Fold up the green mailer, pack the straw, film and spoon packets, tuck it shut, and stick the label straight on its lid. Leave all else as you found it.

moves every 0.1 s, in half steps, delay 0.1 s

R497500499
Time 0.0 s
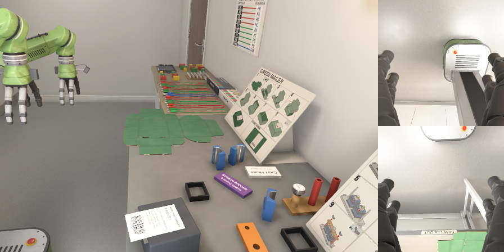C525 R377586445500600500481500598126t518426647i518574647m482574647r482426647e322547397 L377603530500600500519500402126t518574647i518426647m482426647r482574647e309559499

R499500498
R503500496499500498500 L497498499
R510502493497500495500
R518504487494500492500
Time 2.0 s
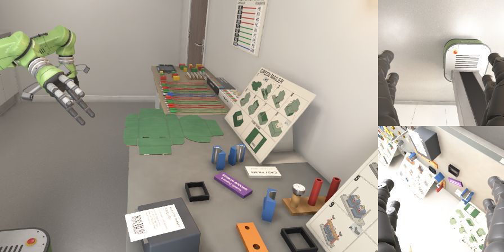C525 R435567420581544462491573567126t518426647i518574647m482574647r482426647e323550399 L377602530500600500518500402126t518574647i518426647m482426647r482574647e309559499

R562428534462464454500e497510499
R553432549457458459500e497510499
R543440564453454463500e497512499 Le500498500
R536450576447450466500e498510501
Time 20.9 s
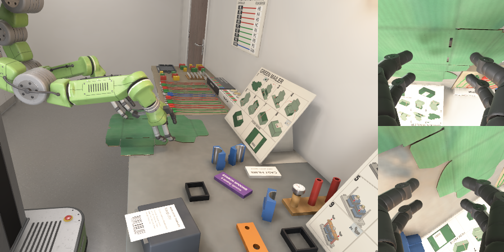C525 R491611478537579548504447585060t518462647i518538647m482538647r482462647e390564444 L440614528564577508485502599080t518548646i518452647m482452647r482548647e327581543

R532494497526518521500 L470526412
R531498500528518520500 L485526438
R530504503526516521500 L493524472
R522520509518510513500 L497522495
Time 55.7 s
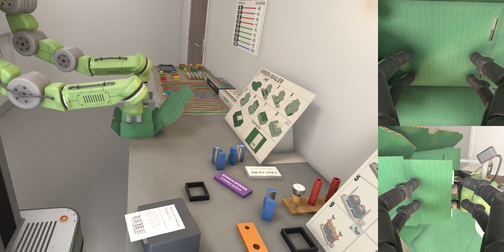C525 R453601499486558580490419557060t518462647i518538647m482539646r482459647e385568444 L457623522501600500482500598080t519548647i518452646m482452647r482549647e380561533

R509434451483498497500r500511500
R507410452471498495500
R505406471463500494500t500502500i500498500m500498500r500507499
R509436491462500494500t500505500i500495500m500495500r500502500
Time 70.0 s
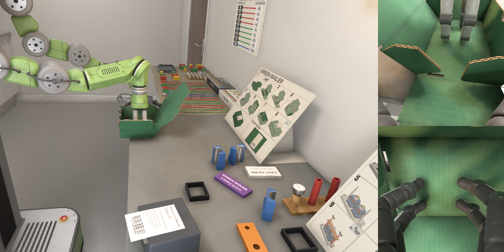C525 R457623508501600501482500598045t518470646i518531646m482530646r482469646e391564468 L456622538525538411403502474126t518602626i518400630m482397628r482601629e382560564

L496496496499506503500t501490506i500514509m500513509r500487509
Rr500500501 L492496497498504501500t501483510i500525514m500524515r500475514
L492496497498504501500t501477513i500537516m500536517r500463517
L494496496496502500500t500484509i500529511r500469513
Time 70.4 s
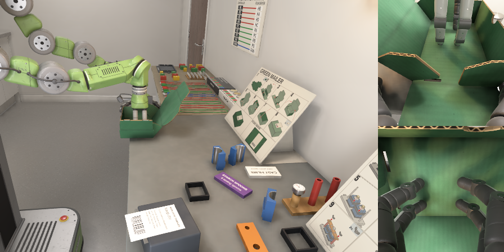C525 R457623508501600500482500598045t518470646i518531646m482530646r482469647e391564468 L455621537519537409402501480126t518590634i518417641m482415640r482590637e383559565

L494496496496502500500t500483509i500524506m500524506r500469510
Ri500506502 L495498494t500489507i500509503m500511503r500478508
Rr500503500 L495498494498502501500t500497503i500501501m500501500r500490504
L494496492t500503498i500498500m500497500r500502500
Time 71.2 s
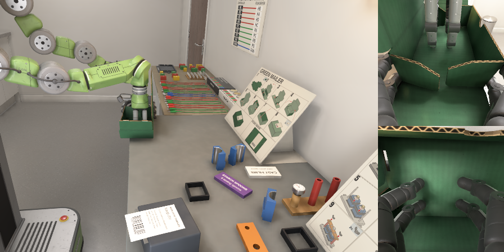C525 R457623508501600500482500598045t518470646i518531646m482530646r482469647e391564468 L452620536516534407401500483126t518578642i518433646m482431646r482577644e384558565

L492498493497504499500t500494503i500511501m500510501r500494503
Rr500504500 L494498492t500500498i500507502m500506502r500498500
L494498492t500494502i500515502m500514503r500491503
Rr500504500 L491498491499502498500t501496500i500513502m500513503r500494502
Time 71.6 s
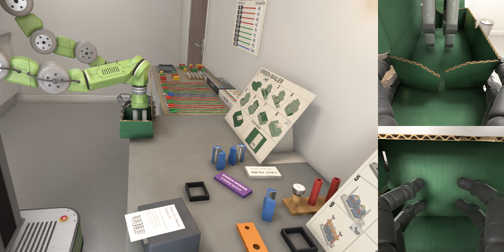C525 R457623508501600500482500598044t518470646i518530646m482530646r482469647e391564468 L452620536515532406401500484125t518574643i518433645m482432645r482576645e384558565

L490498494t501492503i500519502m500518503r500490503
Rr500504500 L488498495t501493502i500520502m500519503r500489503
L489496496t500492503i500522503m500521503r500489504
Lt500490503i500524503m500523503r500489504e479548490
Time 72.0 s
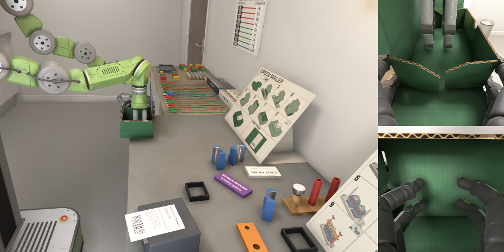C525 R457623508501600500482500598044t518470646i518530646m482530646r482471646e391564468 L450620536515532406401500484123t519573644i518433645m482432645r482574646e382559565

Lt500489504i500526503m500524504r500488505
L496498496499506498500t500487505i500528503m500526504r500487505
Rr500501500 Lt500485505i500529503m500528504r500486505
Lt500484504i500531502m500529503r500485504
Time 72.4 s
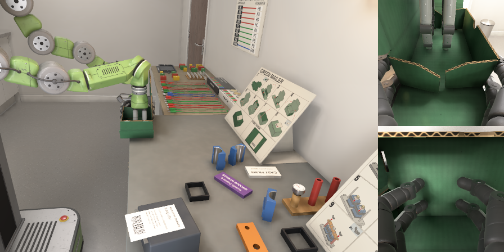C525 R457623508501600500482500598045t518470646i518530646m482530646r482471646e391564468 L450620536515531406401500484123t518573645i518434645m482432645r482575646e383559565

Lt500484504i500533502m500531503r500484504
Li500535502m500532503r500483505
Li500536502m500534503r500483505
Ri500504502r500500501 Li500538502m500536503r500482505
Li500540501m500537502r500481505
Li500541501m500538502r500480506
Li500543501m500540502r500479506
Rr500499501 Li500544500m500541501r500478506
Li500545499m500542501r500477506
Li500546499m500543501r500476506
Li500548499m500544501r500475507
Li500549499m500546501r500474507
Rr500498501 Li500549498m500547500r500473507
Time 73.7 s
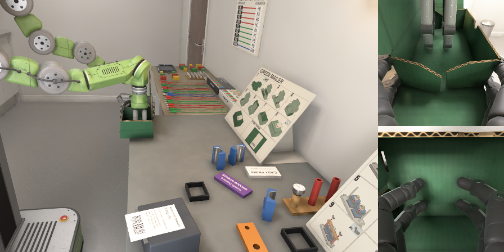C525 R457623508501600500482500598044t518470646i518530646m482530646r482471646e391564468 L451620536516531406401500483122t518575645i518436646m482435646r482576646e382559565

Lm500547499r500471507
Lt499482505m500548499r500470507
Lr500469507
Lr500467507
Lt500482505r500466507
Rr500497501 Lr500465507
Ri500505502 Lr500464507
Lr500463507
Lr500462507
Lr500461507
Lr500460507
Lr500459507
Rr500496501 Lr500458507
hold
Lr500456506
Ri500506502
Lr500455506
Lr500455506
Lr500454506
Lr500453506
Rr500496501
Lr500452506
Rr500495501 Lt501482505r500451506
hold
Ri500507502
Rr500495502
hold
hold
Lt500482505
hold
hold
hold
Rr500494501
Lt499482505
hold
hold
Ri500508502
hold
hold
Ri500508503r500494502 Lt500482505
hold
hold
hold
Ri500509502r500493501 Lt501482505
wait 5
Ri500510502
Lt500482505
hold
hold
hold
hold
Lt499482505
Rr500493502
Ri500510502
hold
hold
hold
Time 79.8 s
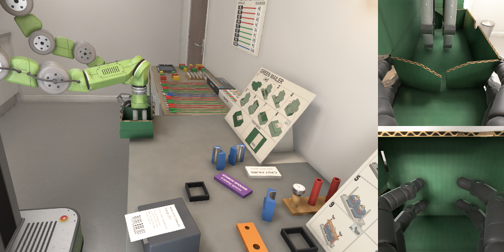C525 R457623508501600500482500598045t518470646i518530647m482530646r482469647e391564468 L450620536516531406401500483122t518575645i518436646m482435646r482575646e382559565

hold
Lt500482505
hold
hold
hold
hold
hold
hold
Rr500494501
hold
Ri500508502
hold
Lt501482505
hold
hold
hold
Lt500482505
Ri500507502
hold
Rr500495501
Lt499482505
hold
hold
hold
hold
hold
Rr500496501
hold
hold
Ri500506502
Lt500482505
hold
hold
hold
hold
Rr500497501
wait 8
Rr500498501
Ri500505501
hold
Ri500505502r500498502
hold
hold
hold
Lt501482505
Ri500504502r500498501
hold
hold
Lt500482505
hold
hold
Ri500504501r500498500
Lt499482505
hold
hold
Rr500499501
hold
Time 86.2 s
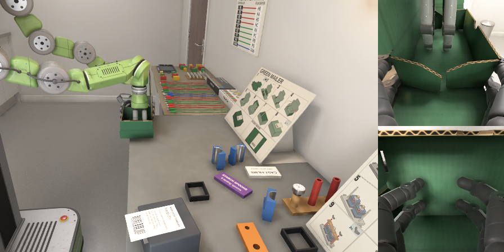C525 R457623508501600500482500598045t518470646i518530646m482530646r482469647e391564468 L450620536516531406401500483122t518575645i518436646m482435646r482575646e382559565

Ri500503502
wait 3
Rr500500501
hold
Lt500482505
R492488493t500505500i500495500m500494500r500506500 L493498495
R488446493t500507500i500493500m500493500r500507500
R490404489504500500500t500507499i500487497m500489498r500512497 Lt500482505
R489386478512502501500t500517495i500473491m500475491r500526491
R492388462520502504500t500501501i500499501m500499501r500501501
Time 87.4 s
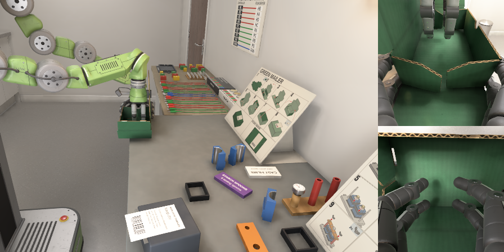C525 R456611507501600502482498598027t518478646i518521645m482521645r482480645e389559466 L450620536514531406401500486122t518575645i518437646m482435646r482575646e383559565

R497392448528502506500t500500501i500500501m500500501r500500501
R504410431533500508500t500495503i500509504m500509504r500491504
R509434411535500507500t500499501
R512464394535500507500
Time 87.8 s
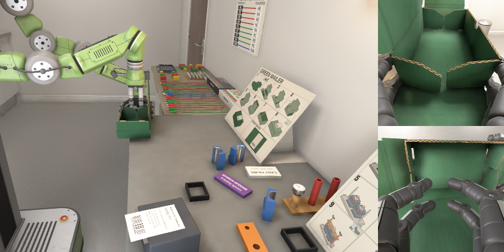C525 R455591497497598522483478596022t518480646i518518646m482518646r482482646e388552455 L450620536513531406401500486123t518575644i518437646m482435646r482575646e383558565

R515488386532500506500
R516510383530500507500
R517522385528500506500e515510441
R515534390527500505500e519514444 L497498499
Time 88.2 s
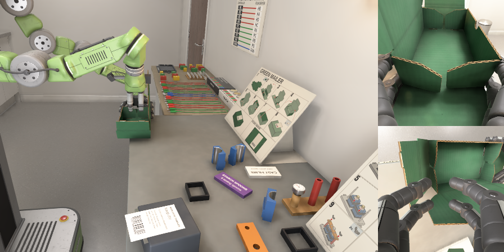C525 R459589474493590543485456589024t518480647i518519647m482520646r482481646e389553442 L450620535513531406401500486123t518575644i518437646m482435646r482575646e383559565

R511544396524500504500e521518447 Le500500500
R508558422519500502500
R504574458
R500564487 L497498499500500500500
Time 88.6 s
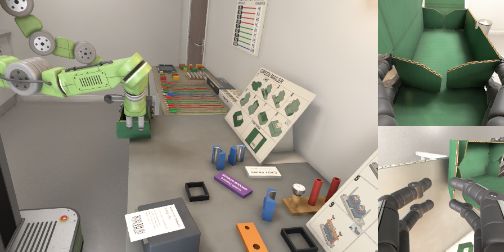C525 R462599456490582557486442581024t518480647i518519647m482520646r482480646e392558434 L450620535513531406401500486123t518575644i518437646m482435646r482575646e383559565

R497532499
hold
hold
hold
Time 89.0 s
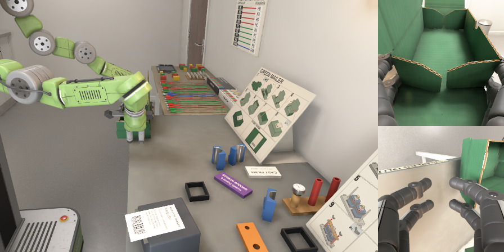C525 R462606456491582556486443581024t518480647i518519647m482520646r482480646e392560434 L450620535513531406401500486123t518575644i518437646m482435646r482575646e383559565

hold
hold
R496498497
hold
hold
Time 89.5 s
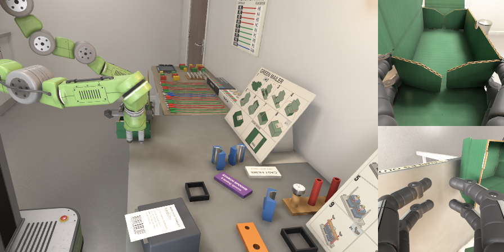C525 R462606455491582556486443581024t518480647i518519647m482520646r482480646e392560434 L450620535513531406401500486123t518575644i518437646m482435646r482575646e383559565

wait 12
Lt501482505
hold
hold
Lt500482505
hold
hold
hold
hold
hold
hold
hold
Lt499482505
hold
hold
hold
hold
hold
hold
hold
hold
hold
Lt500482505
hold
hold
hold
hold
hold
hold
hold
hold
Lt501482505
hold
hold
hold
hold
hold
Lt500481505
hold
hold
Lt499482505
hold
hold
hold
hold
hold
hold
hold
hold
Lt500481505
hold
hold
hold
hold
hold
hold
hold
hold
hold
Lt501482505
hold
hold
hold
hold
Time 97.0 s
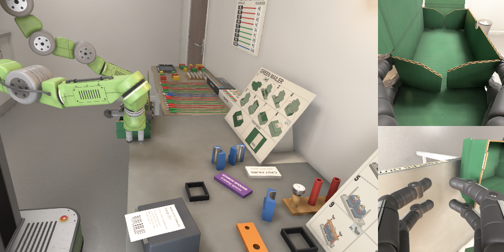C525 R462606455491582556486443581024t518480647i518520647m482520646r482480646e392560434 L450620535513531406401500486122t518575644i518437646m482435646r482576645e383559565

Lt500481505
hold
hold
hold
Lt499482505
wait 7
R481502521503504501500 Lt500481505e509490505
R465504542507508501500
R466502557513508503500
R477496561520504504500
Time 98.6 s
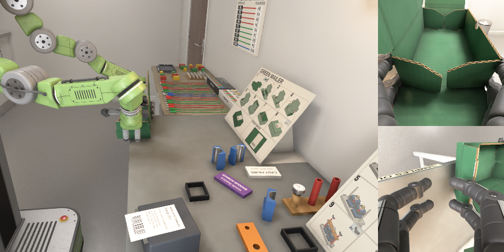C525 R457606462492580560490439579024t518480647i518519647m482520646r482480646e385562436 L450620535513531406401500486122t518575644i518437646m482435646r482576645e383557565

R488494562523500502500
R491502563524500504500
R493506562523500502500
R491510563523500502500i500503501m500503501
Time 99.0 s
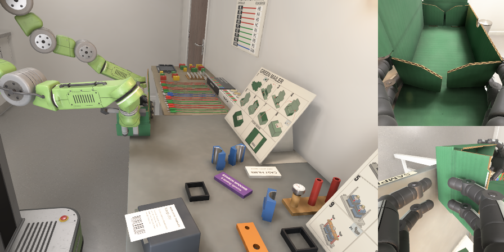C525 R455606475491569572492428568020t518480647i518516646m482516646r482480646e384564438 L450619536514531406401501486122t518576644i518437646m482436646r482576645e384557566

R492512560521500503500i500505501 Lt501481506r500450507
R494516555521500503500i500506501m500506502 Lt501479507i500549497m500549497r500448505
R495522536528500502500i500508502m500508502 Lt501485505i500545500m500544500r500453507
R497524517532500502500i500509502m500509502
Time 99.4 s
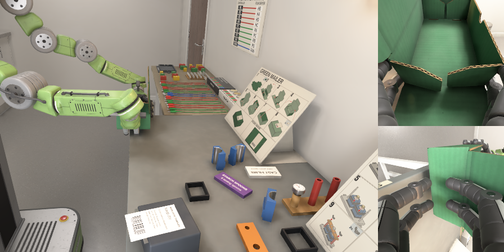C525 R454609484489555583494417555018t518480647i518514645m482514645r482480646e384567439 L450618537514529405401501486124t518577643i518437646m482436646r482577645e384557567

R497518508521500503500i500511503m500511503 Lt502484505
R498508510i500513504m500513504
R498512510i500515504m500515504 Li500544500
R496522511499500498500i500516504m500516505
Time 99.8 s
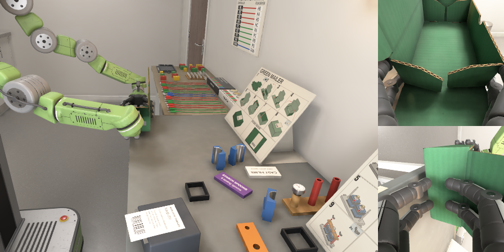C525 R454612484489546588495411546018t518480647i518514644m482514644r482480646e385569438 L450619537514530406401501485123t519577643i518438646m482436647r482577645e384557566

R496532511i500517504m500517505
R497532513i500516504m500516505
R497522513i500515504m500516504
R496508515496500500500i500514504m500515504
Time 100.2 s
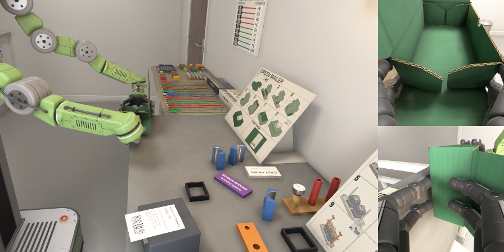C525 R454617483489546588494411545024t518480647i518519646m482519646r482480646e386570437 L450619538514531406401501485123t519577643i518438646m482436647r482577645e383557567

R495488516484500499500i500514504 Lt500484506
R494474519470500497500m500514504
R493480521462500496500
R495494525460500495500
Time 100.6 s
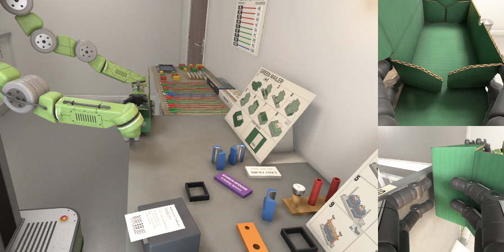C525 R454613483490558581493419558026t518480647i518522647m482522647r482480646e384568439 L450619538514531406401501485124t518578643i518438646m482436647r482577645e383557567

R495506527456500497500
R495510529454500496500i500511503m500511503
R494510532454500496500i500511503
R492512533454500496500i500512503m500512503
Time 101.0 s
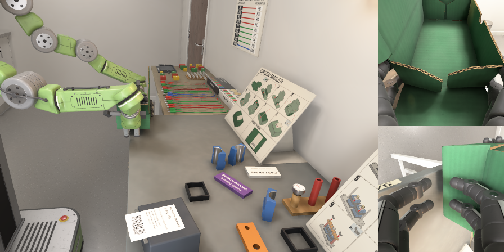C525 R454614484493577564491436576023t518480647i518519647m482519647r482480646e381567443 L450619539514530406401502486125t518578643i518438646m482436647r482577645e384557568

R494512532454498496500 Lt501483506
R494516532451498495500 Li500544500
R492518533449500496500
R498498501502500499500t500502500i500514502m500514502r500501500 L497498499500500500500
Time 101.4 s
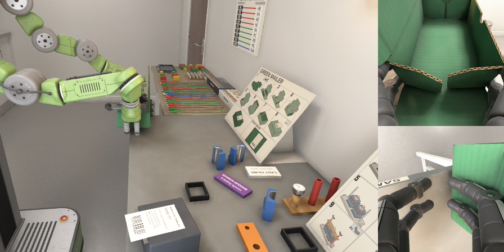C525 R454615484495591542489458590019t518480647i518515647m482515647r482480646e381566447 L449619540514530406401502486125t518579643i518438646m482436647r482577645e384557568

R499496498i500517502m500517502 L499498498
hold
Ri500507500
Ri500506500m500506500
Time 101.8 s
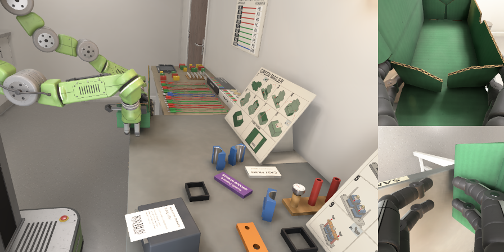C525 R455614484495586550489450586027t518482647i518525649m482524649r482481646e381566445 L449618541514529405401502486124t518578643i518438646m482437647r482577645e384557569

R496498504496500500500i500504500m500505500
Ri500503500m500503500
Ri500502500m500502500
Ri500501500m500501500 Li500544499
Ri500500499m500501500
Ri500500499m500500499
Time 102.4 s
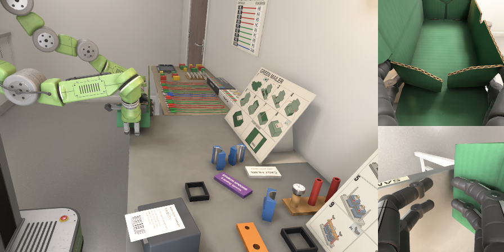C525 R454614484495587550490450586024t518482647i518521647m482521647r482481646e381566445 L449618540514529405401502486124t518578643i518438646m482437647r482577645e384557569

Ri500500499m500500499
Ri500501500m500500501 L498500492
Ri500500501m500501501 Li500545499
Rm500501501
Rm500501500
Ri500501500m500501500
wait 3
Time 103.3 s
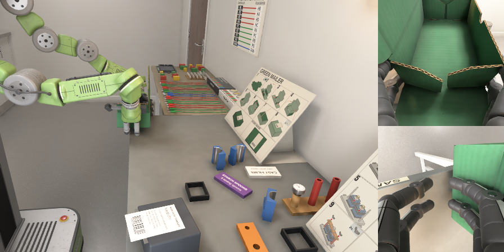C525 R454614484494587549490451586020t518482647i518518647m482518647r482481646e381566445 L449618540514529405401502486124t518578643i518438646m482437647r482577645e384557568

hold
hold
hold
hold
hold
hold
Ri500503500 Lt500483506
hold
Rm500503500
Ri500503501
hold
Rm500503501
hold
hold
hold
hold
hold
hold
hold
hold
hold
Lt501483506
hold
hold
hold
hold
hold
hold
hold
hold
hold
hold
hold
hold
hold
hold
Lt500483506
hold
hold
hold
hold
hold
hold
Ri500503500
hold
hold
hold
hold
Ri500504501
hold
hold
hold
Rm500503500
hold
Lt501483506
hold
hold
Rm500503501
Ri500503501
hold
hold
hold
hold
hold
hold
hold
hold
Lt500483506
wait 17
Lt501483506
hold
Ri500502500
hold
hold
hold
hold
hold
hold
Ri500503501
hold
hold
hold
hold
Lt500483506
hold
hold
Ri500503500
hold
hold
hold
hold
hold
hold
hold
hold
hold
hold
Ri500504501
hold
hold
Lt501483506
hold
hold
hold
hold
hold
hold
hold
hold
hold
Ri500503501
hold
hold
hold
Lt500483506
hold
hold
hold
hold
hold
hold
hold
hold
hold
hold
hold
hold
hold
hold
hold
R501506484
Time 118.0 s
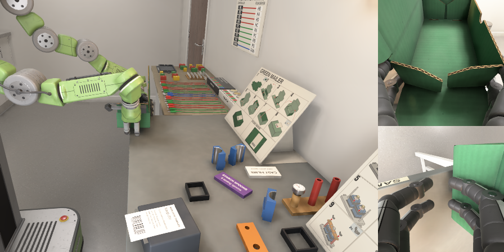C525 R454614484494587549490451586021t518482647i518518647m482518647r482481646e381566445 L449618540514529405401502486124t518578643i518438646m482437647r482577645e384557568

R504514462 Lt501483506
R505514442
R507508428i500500499m500501500
R507494411i500498499m500498500
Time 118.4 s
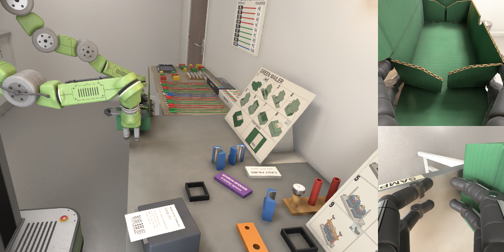C525 R456617474495587549489451586023t518482647i518521647m482521647r482481646e382566442 L449619540514530406401502486124t519578643i518438647m482437647r482577645e384557568

R508476404
R507442416
R505422437i500499500
R501438466 Lt500483505
